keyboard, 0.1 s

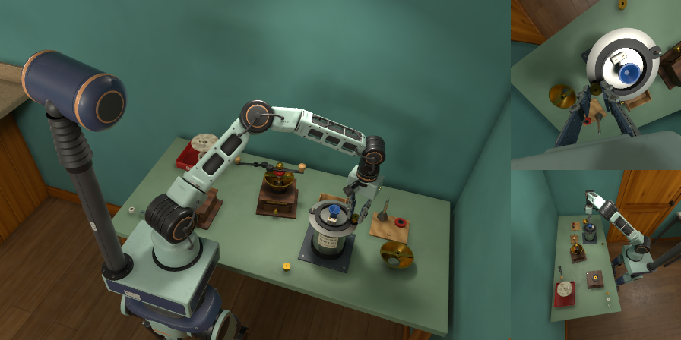R 341 1062 923, -1 100 0, -82 -1 57, 24. Base. Camera 1274, 0 68 73, 100 -1 0

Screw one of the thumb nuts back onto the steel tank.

> r1 e2 x7
